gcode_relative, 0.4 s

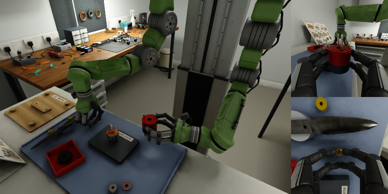R 442 -312 20, 0 0 -100, -100 -2 0, 11, tips 19 -14 131, 18 13 131, -18 6 130, -18 -6 130. L 369 -43 90, 29 -96 0, -96 -29 0, 50, tips 19 32 146, 18 -34 146, -18 -34 146, -18 33 145. Base. Camera 784 212 549, -69 -46 -56, -56 83 0

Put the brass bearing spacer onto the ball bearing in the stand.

T1 G91 G1 X4.3 Y26.8 Z54.3 A0.0 B0.0 C0.0 S0.0
T2 G91 G1 X0.0 Y0.0 Z0.0 A0.0 B0.0 C0.0 S35.4
